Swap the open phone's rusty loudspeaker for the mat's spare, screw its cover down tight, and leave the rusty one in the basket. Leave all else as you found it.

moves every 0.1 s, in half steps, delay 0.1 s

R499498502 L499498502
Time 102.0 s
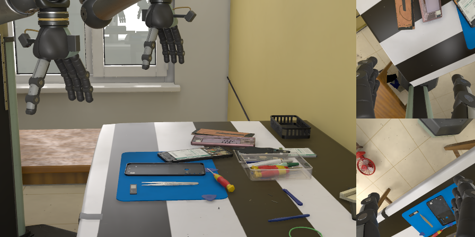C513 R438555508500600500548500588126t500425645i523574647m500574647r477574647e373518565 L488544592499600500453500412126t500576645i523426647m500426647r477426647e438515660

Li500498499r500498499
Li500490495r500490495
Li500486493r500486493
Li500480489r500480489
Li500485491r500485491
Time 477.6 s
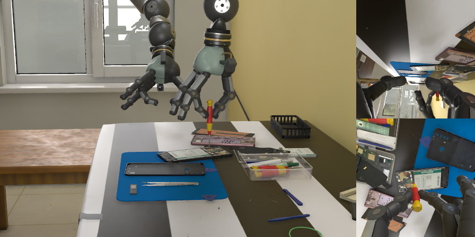C513 R518566535491600500408492462005t500487644i523578645m500511646r477578645e514463469 L491572578504571429600500505029t500525629i523398629m500478631r477397629e438466654

hold
R493498495
R471496481500500496500 L506498496506494501500
R446496468501500494500 L516498494513490501500
R434496461501500492500 L524496491517484501500
R432500460501500492500 L531496489521480502500
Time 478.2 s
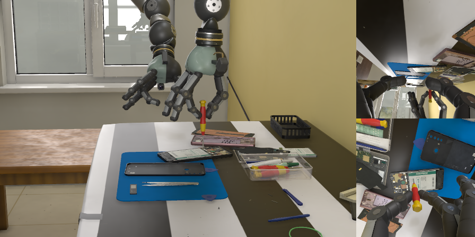C513 R512566531494600500407494463005t500487644i523578645m500511646r477578645e515462465 L493572578506574432600500509029t500525629i523398629m500478631r477397629e438466654

R432504460501500494500 L535496489524478504500
R439506465501500494500 L540496487529476504500
R461504479 L542498488529474504500
L545496487529474504500
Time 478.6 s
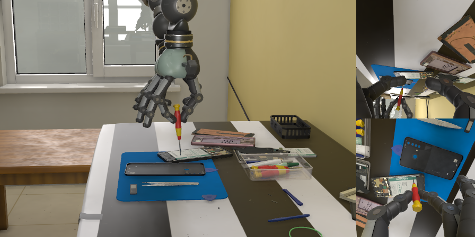C513 R498566523500600501407500463005t500487644i523578645m500511646r477578645e515464459 L501571576514584448597499525029t500525629i523398629m500478631r477397629e443466653

L543498486529474504500
L543496486529474504500
R499498497 L540498487529474504500
L540498487531474504500e598498448
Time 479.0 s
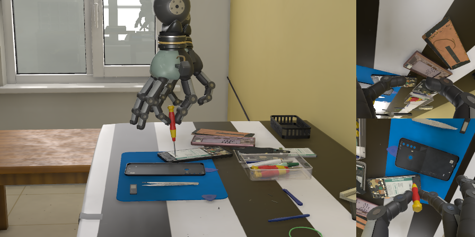C513 R497567523500600501407500463005t500487644i523578645m500511646r477578645e515464459 L511571574519594471590495543029t500525629i523398629m500478631r477397629e457466648

L543498486531474504500e604492440
L545498482529474504500e604494425
L545508465528476505500
L544518443525478507500
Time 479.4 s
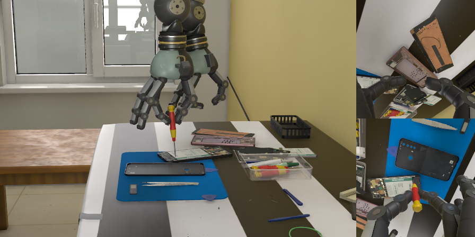C513 R497567522500600501407500463005t500487644i523578645m500511646r477578645e515464458 L521571572520598495581486557029t500525629i523398629m500478631r477397629e478466635

L536526426517482505500
L529530421511488505500
L514536436507492503500
L499538456
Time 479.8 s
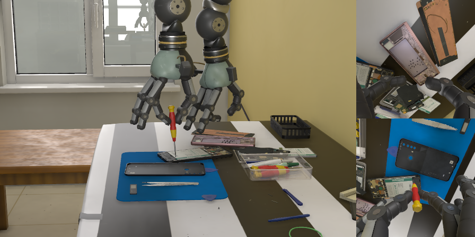C513 R497567522500600501407500463005t500487644i523578645m500511646r477578645e515464459 L529577558516598511574481565029t500525629i523398629m500478631r477397629e497470611

L493536475502498501500
L494530489
L496524498
L499516502
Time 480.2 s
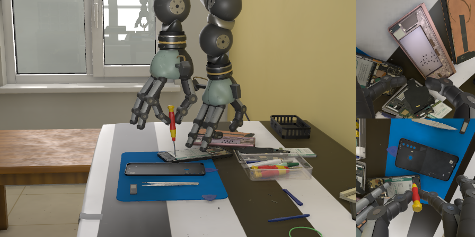C513 R497567522500600501407500463005t500487644i523578645m500511646r477578645e515464459 L529585552514598513572481566029t500525629i523398629m500478631r477397629e500476603

L499508502i500499499
hold
hold
Li500501501r500502502
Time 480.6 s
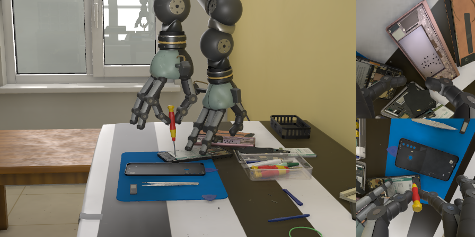C513 R497567522500600501407500463005t500487644i523578645m500511646r477578645e515464459 L529587552513598512573482566029t500525629i523396628m500478631r477396628e500477603

R498500499 Li500502502
R498506499 Lr500503503
R498512499 Li500503502
R499512497 Li500503502
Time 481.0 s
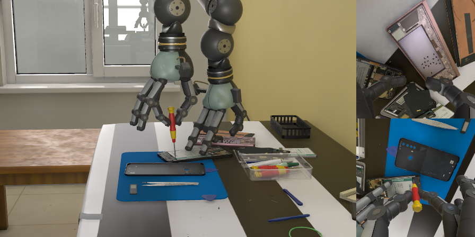C513 R497568523500600501407500463005t500487644i523578645m500511646r477578645e515465459 L529587552513598512573482566029t500525629i523396628m500478631r477396628e500477603

R499508497 Li500502501r500501501
Li500503502
hold
Li500503503
Li500505505
Rt500516493m500473485
R502500490t500513495m500477489r500499501 Li500504503r500501500
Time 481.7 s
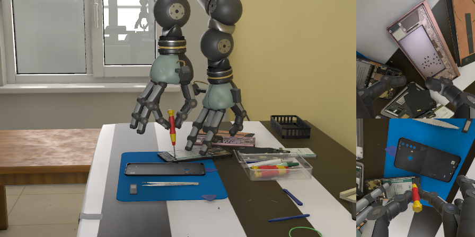C513 R496569522500600501407500463005t500488644i523578645m500511646r477578645e515466459 L529587552513598512572482567029t500525629i523396628m500478631r477396628e500477603

R507500479t500510496m500481491 Li500503503
R510502472t500509496m500483492 Li500503503r500501501
R510506467t500508497m500485493e501494477 Li500504504r500501500
R512512462t500507497m500487494
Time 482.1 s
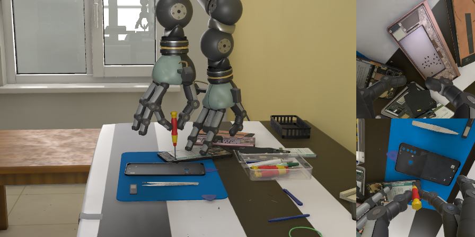C513 R498569519500600501407500463006t500487644i523578645m500511646r477578645e515466455 L529587552513598512573483567029t500525629i523397629m500478631r477397629e500477603

R515518461m500488495 Lr500502501
R514526462t500506497 Li500503502r500501500
R511526470t500506498m500489496 Li500502502
R505516483m500490496 L499504502504500495500i500502502
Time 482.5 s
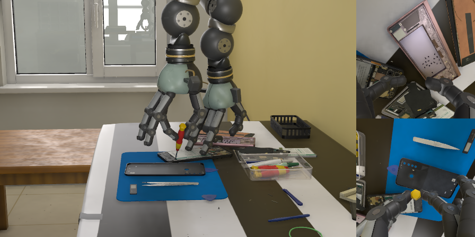C513 R501573511500600501407500463007t500486645i523578645m500511646r477578646e515466448 L529587552513599511573483566029t500525629i523398629m500478631r477398630e500477603

Lr500500499
Li500502501r500500498
Li500501501r500499498
Li500502502r500498497
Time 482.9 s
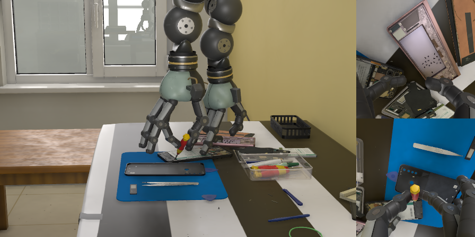C513 R502575509500600501407500463007t500486645i523578645m500511646r477577646e515467446 L529587552513598511573483566029t500525629i523398630m500478631r477398630e500477604

Rm500491496 Li500501500r500497496
Lr500496495
Li500502502r500496494
Li500501501r500495493
R500500500 Li500501500r500494492
Li500502501r500494492
Lr500494492
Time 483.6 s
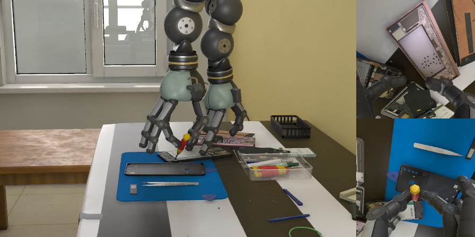C513 R502575509500600501407500463007t500486645i523578645m500511646r477577646e515467446 L529587552513598512573482566029t500525629i523397629m500478631r477395627e500477603

R499504497 Lr500494492
R501512492 Lr500499499
R502518490 Lr500501501
R501516494 Li500501500r500502502
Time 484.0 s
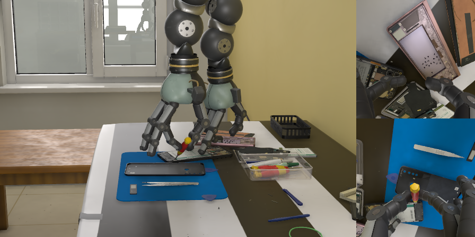C513 R503577508500600501407500463007t500486645i523578645m500511646r477577646e515468445 L529587552513598512573482566029t500525629i523398629m500478631r477394626e500477603

R499512497 Li500501500r500502502
R500508496 Li500501500
R499504497 Li500500499
Li500499498r500501501
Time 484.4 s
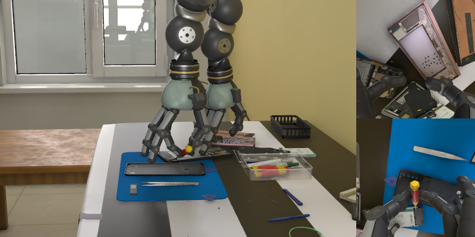C513 R503580507500600501407500463007t500486645i523578645m500511646r477577646e515470445 L529587552513598512573482566029t500525629i523398630m500478631r477396628e500477603

Li500498497r500502501
Li500497496
Li500497495
R500498500 Li500496494r500503503
R500496500 Li500495493r500504503
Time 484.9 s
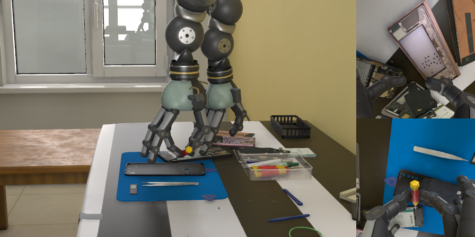C513 R503580507500600501407500463007t500486645i523578645m500511646r477577646e515470445 L529587552513598512573482566029t500525629i523398629m500478631r477397629e500477603

R499496497 Li500494493r500503502
R501498494 Li500494492r500502500
R501498492 Li500495493r500502501
R502494490 Li500494492r500503502
